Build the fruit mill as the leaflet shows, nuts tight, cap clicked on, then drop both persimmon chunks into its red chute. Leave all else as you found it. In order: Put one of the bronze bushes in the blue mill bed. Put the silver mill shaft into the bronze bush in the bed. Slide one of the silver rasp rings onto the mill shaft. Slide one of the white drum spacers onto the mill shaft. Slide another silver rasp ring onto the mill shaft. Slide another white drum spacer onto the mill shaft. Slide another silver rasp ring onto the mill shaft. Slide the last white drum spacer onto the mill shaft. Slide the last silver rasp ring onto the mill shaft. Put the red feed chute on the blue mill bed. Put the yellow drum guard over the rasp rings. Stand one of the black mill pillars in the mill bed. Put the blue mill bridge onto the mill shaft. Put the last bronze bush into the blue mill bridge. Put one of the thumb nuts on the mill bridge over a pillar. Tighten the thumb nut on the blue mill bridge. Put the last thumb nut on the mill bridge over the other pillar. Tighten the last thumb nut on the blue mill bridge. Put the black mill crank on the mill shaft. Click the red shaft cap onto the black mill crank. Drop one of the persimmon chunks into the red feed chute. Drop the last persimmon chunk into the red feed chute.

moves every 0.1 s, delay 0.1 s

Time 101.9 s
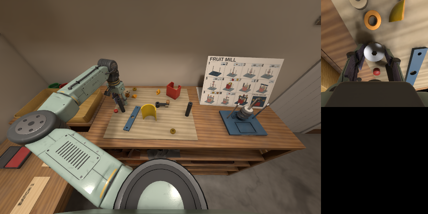C548 R435627375500600500593500462054e418567286 E500549

R508481498e501488498
R522473496e503482500
R536471494e504482501
R546474492500501500500e505485504
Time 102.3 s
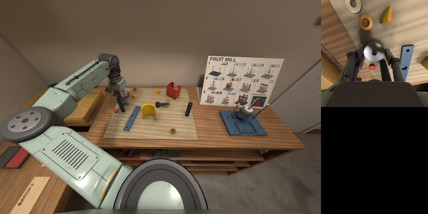C548 R441619373500600500593500462054e419562286 E500549

R551479491e506488507
R553484490499501500500e508488510
R555485491e510488513
R556486490500501500500e512489516
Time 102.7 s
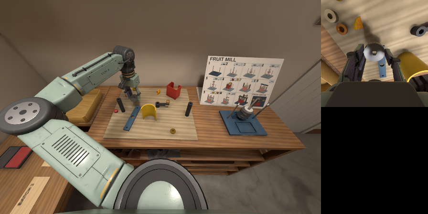C548 R462610369499600500592501461054e421557288 E500549

R556487490500502499500e513490517
R556488490e516488519
R556488490e518489521
R556488490500501500500e520491523
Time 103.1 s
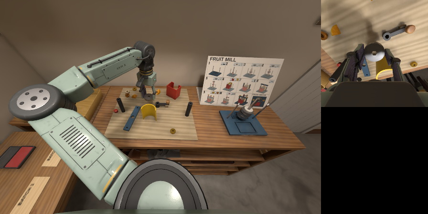C548 R485605365499600500591501460054e427552295 E500549

R555488490e522490523
R556488490500502499500e526488524
R556488491e528488524
R556488490e530489524
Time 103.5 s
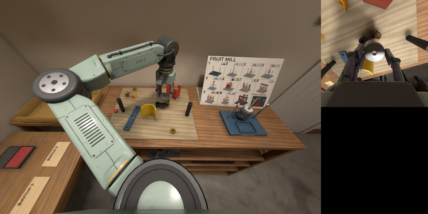C548 R509600361499600500591501458054e436547305 E500549

R556488490500501500500e534488524
R556488490500502500500e535498527
R556488490e537506529
R556489490500501499500e540502526
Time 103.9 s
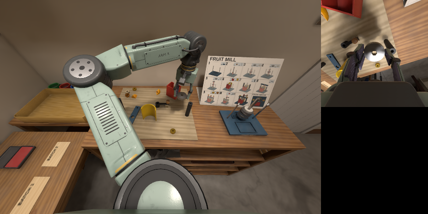C548 R532595357499600500590501456054e450543315 E500549

R555488491500501499500e542494520
R556487490e545490517
R555488490500501500500e546491514
R556488490500502500500e549492512
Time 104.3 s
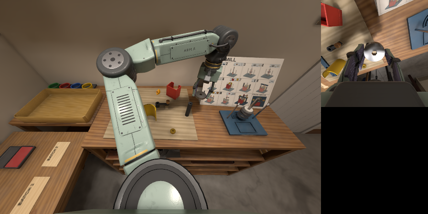C548 R555590353500600500589500455054e468542324 E500549

R556489490e550493509
R556488490501501499500e550493506
R555488490501501499500e550494503
R555488490e553496501
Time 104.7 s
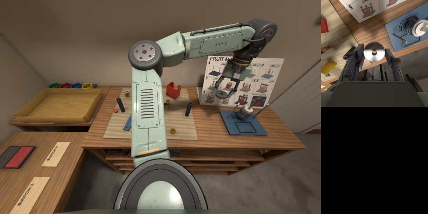C548 R578585348499600500588501453054e489538328 E500549

R556488490500502499500e555498498
R556489490e556499494
R556490490e556500490
R553493491e554501487
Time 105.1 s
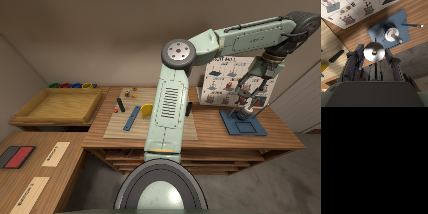C548 R602580344499600499588500452054e512537328 E500549

R546496492e547503487
R527505496
R510512499
R500510502
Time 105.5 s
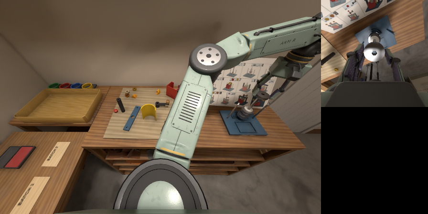C548 R617580341499600500588500452054e531539323 E500549

hold
R500500500
hold
hold
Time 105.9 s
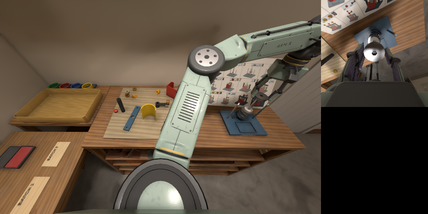C548 R617582341500600500588500452054e531540324 E500549

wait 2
R500501500
R500503500
R500504501
R500505501
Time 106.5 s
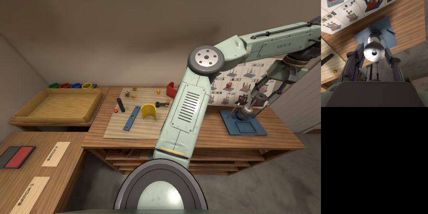C548 R617583341500600500588500452054e531540324 E500549

R500505500
R500505499
R500504500
hold
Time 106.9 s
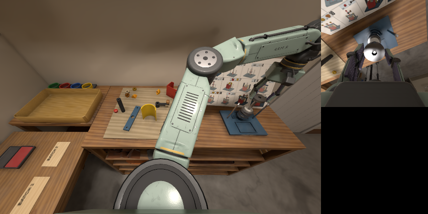C548 R617585341500600500588500452054e530541324 E500549

hold
hold
R500509499
R500521500
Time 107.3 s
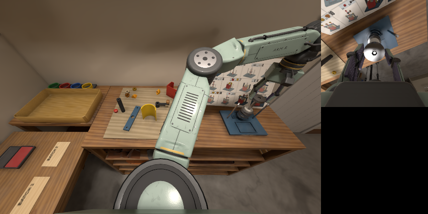C548 R617586341500600500588500452054e530542324 E500549

R500531500e496511506
R500534500e496511506
R499529500
R499522500
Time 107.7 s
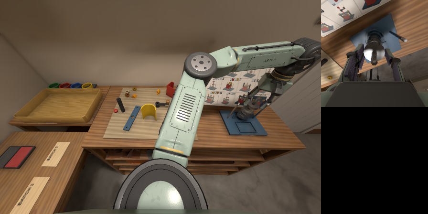C548 R618598341500600500588500452054e529546327 E500549

R500512500
hold
R500500500
hold
R500500500500501500513
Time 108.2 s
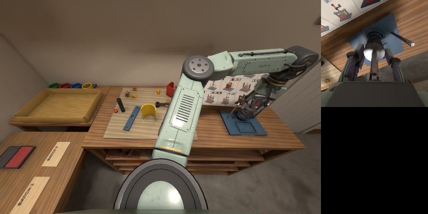C548 R618603341500600500588500452054e528549328 E500549

hold
hold
hold
hold
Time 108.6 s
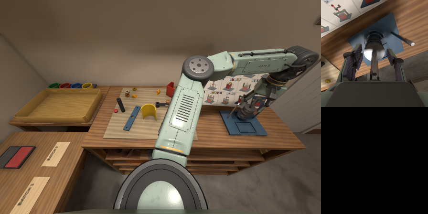C548 R618603341500600500587500451067e528549328 E500549

hold
R500490500
R499478500
R497464501e501482493
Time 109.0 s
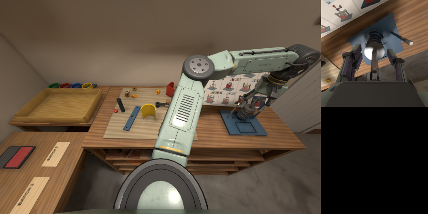C548 R617600341500600500587500451067e528548328 E500549

R494455504e500478491
R486451509e494478493
R476456513500501500505e486481497
R464472520500502501500e473487502
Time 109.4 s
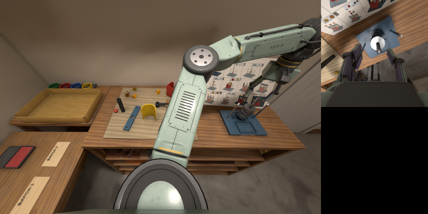C548 R613582344500600500587500451067e528541325 E500549

R455490524500502501508e463495507
R452504527500503500500e456501510
R450511527500503500503e455504510
R451513527500503500500e457506508
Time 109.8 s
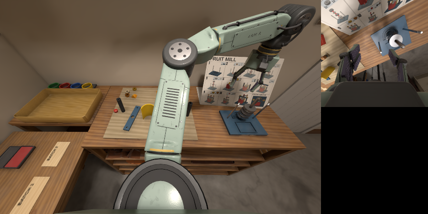C548 R595578354500600501585500448076e513537327 E500549

R452513526499503501503e459506504
R451513527499503501500
R453513526500503500504
R452513526500503500500
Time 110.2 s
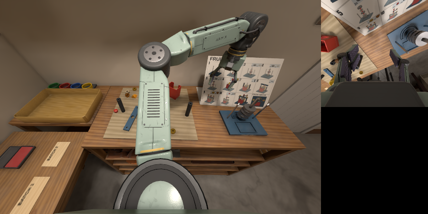C548 R575584365500600500583500444082e495540330 E500549

R452512526500503501504e467508498
R451513527500502501500e469507497
R453512527500502500503e470508496
R451513527500503500500e471509496
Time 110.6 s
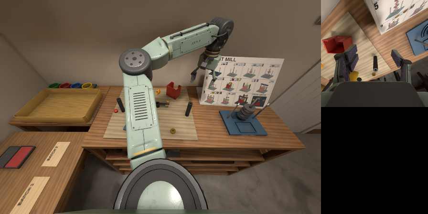C548 R555589376500600500581500441089e481544329 E500549

R451513527500503500504e473509495
R452513526500503501500e477509495
R453513526501503501500e480510496
R457515523e482512497
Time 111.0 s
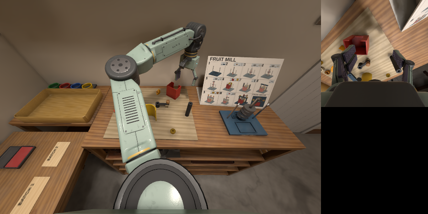C548 R535595387500600500578500437095e470548328 E500549

R463516520500501500500e485511497
R478517512e491509499
R492516504e495507500
R500510500
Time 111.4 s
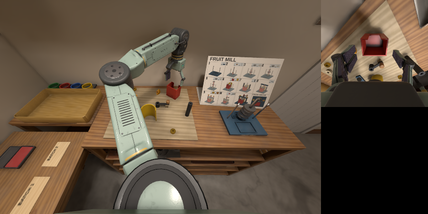C548 R522601394500600500577500436095e463553327 E500549

hold
hold
hold
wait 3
R500505500
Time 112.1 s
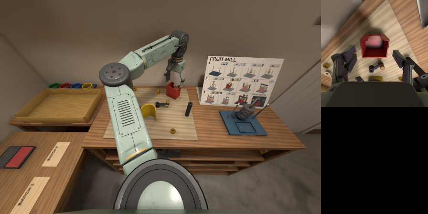C548 R522603394500600500577500436095e463554327 E500549

R500510500
R501515501
R501515501
R501513501
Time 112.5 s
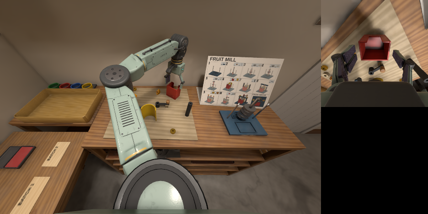C548 R522607394500600500577500436095e462556327 E500549

R500509500500500500475
R500505500
hold
hold
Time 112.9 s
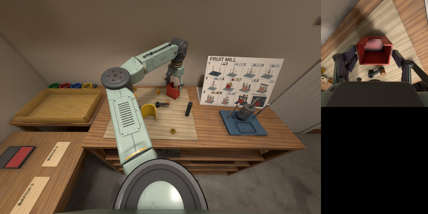C548 R522611394500600500577500436089e462558327 E500549

R500500500
hold
hold
hold
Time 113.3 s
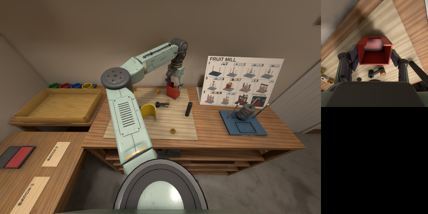C548 R522611394500600500577500436079e462558327 E500549

hold
R503491498
R507482495500499500500e504488499
R518475487501497500500e507482499
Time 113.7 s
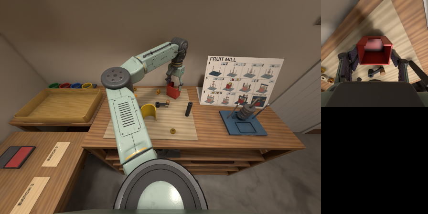C548 R523609394500600500577500436079e462558327 E500549

R529473479500495500500e510482499
R537474474500494500500e514484501
R541476471499492500500e517484502
R543477470499491500500e519484502
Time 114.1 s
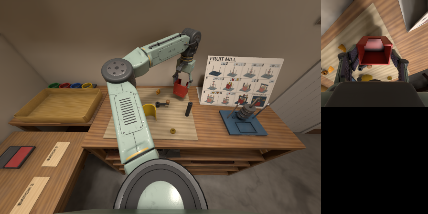C548 R535598385500600501581501442079e466551327 E500549

R543477470500491500500e521484502
R542479470500491500500e522485501
R542478470500491500500e525485501
R542478470499491500500e527485500
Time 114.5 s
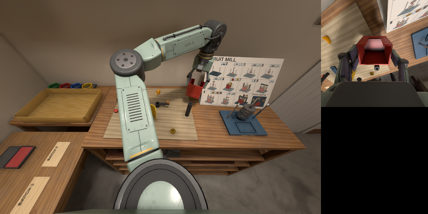C548 R553589372499600501589501454079e475544328 E500549

R543478469499491500500e529484499
R542478470500491500500e529484498
R542478470500491499500e531492501
R541478471500491499500e533499503
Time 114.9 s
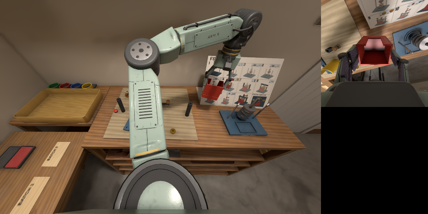C548 R571580360499600500594501466079e487537327 E500549

R542479470500491500500e537496500
R542479470500492500500e538489495
R543478469500491500500e539486491
R543477470500491500500e540486488
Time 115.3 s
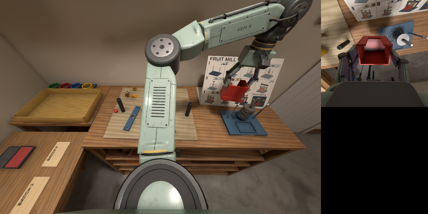C548 R588571347499600500598501478079e502535327 E500549

R543478470500491499500e542494490
R543481470500491499500e543501491
R543488469500491500500
R537508473501493500500
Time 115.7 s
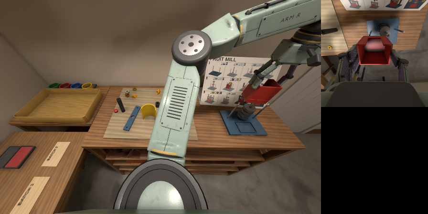C548 R606562334499600499600500492079e520532323 E500549

R530528478501496499500
R519545487500498499500
R510553493e499522512
R503556499e493521513
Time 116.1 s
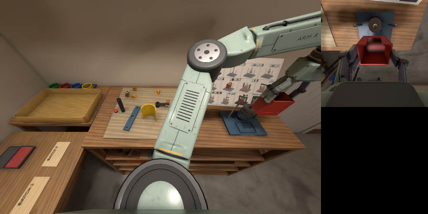C548 R617575326499600500600501497079e530536322 E500549

R500556500e493522513
R499551500e494521511
R499546500
R500534500
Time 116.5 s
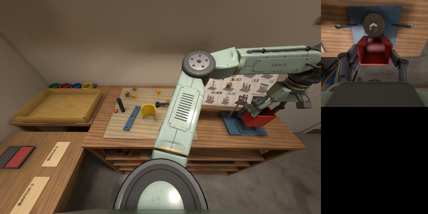C548 R617598326500600500600500497079e528545327 E500549

R500521500
R500510500
hold
hold
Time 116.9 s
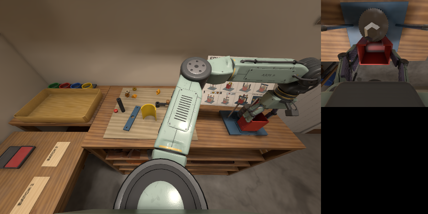C548 R618606326500600500600500497079e527550329 E500549

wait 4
R500500500500499500500
R500502500
R500504500
R499505500
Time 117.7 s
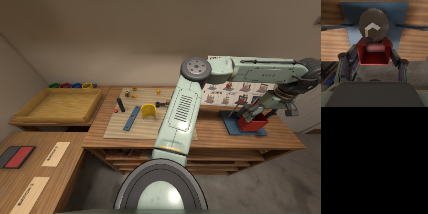C548 R618606326500600500600500498079e527550329 E500549

R499505500
R500505500
R500504500
hold
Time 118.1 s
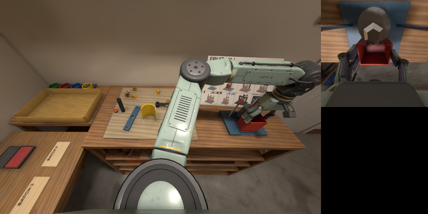C548 R617608326500600500600500498079e527552329 E500549

R500501500
hold
hold
R500501500500499501514
hold
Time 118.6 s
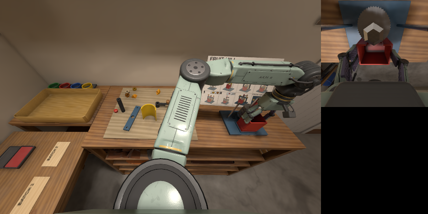C548 R617608326500600500600500498079e527552329 E500549

R500501500500500500500
hold
hold
hold
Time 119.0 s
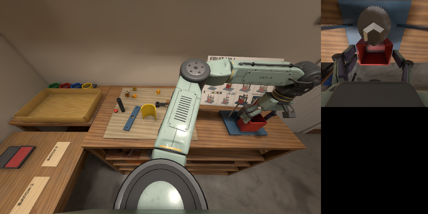C548 R617609326500600500600500498093e527552329 E500549

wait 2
R500490500e500493498
R499478500e499487496
R493463501e495482496
R485458502e487480497
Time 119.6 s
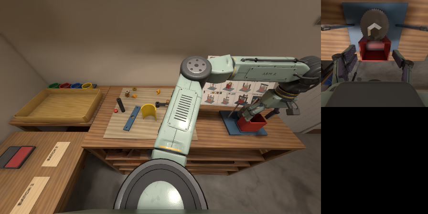C548 R617603326500600500600500499093e527549329 E500549

R468468504500501500500e470483502
R453484505500502500500e454489506
R443496507e444495508
R442500507499502501500e444499506
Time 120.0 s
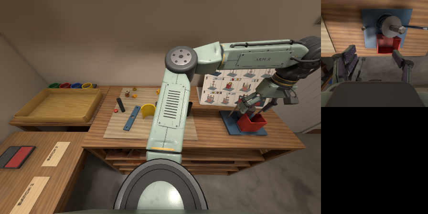C548 R602591328500600500600500497093e515542329 E500549

R440502507499502501500e442501503
R440503507499502501500e442503499
R442503507499502501500e444504495
R442502507
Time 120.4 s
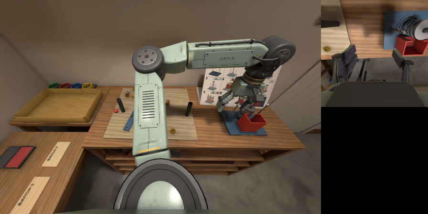C548 R578592331500600500600500494093e491543331 E500549

R441502507500502501500
R441502507
R442502507499502501500e448509482
R442502507499502501500e448509478
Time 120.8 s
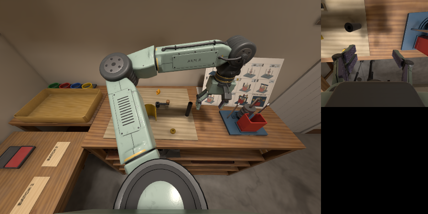C548 R554593334500600501600500492093e468546326 E500549

R441502507e450511475
R442502507500502500500e452514472
R442502507e454505465
R443502507500502501500e459497461
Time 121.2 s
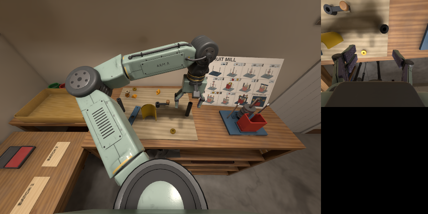C548 R530593337501600500599499489093e446551316 E500549

R442502507e462502461
R443502507500502501503e466504461
R441502507e469502458
R442502506500502501500e474493455
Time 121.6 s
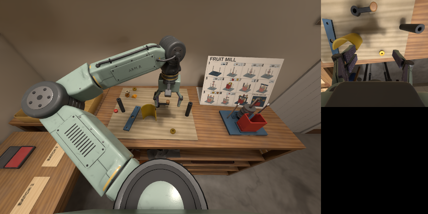C548 R505594340500600501599500486096e430552299 E500549

R447504506e479497461
R456507506500501500500e484505471
R473512504
R489515501
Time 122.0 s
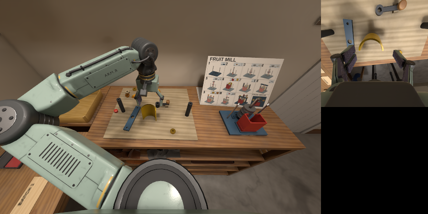C548 R485597342501600500599499485096e420552283 E500549

R499511500
R501504500500500501500
hold
hold
